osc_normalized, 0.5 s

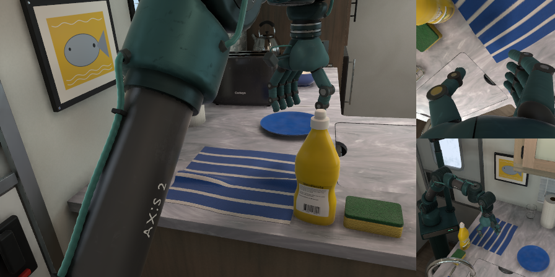R 569 331 1087, 0 0 -100, -15 99 0, 75, tips 0 -48 145, 35 46 146, 12 46 147, -12 46 147, -35 46 146. Camera 104 -190 1331, 37 83 -41, 90 -44 -8

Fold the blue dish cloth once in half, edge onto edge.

[0.024, 0.103, -0.156, -0.001, 0.001, 0.563, -0.21, 0.000, 0.000, 0.000, 0.000, 0.000, 0.000, 0.000, 0.000, 0.000, 0.000, 0.000, 0.000, 0.000, 0.000, 0.000]
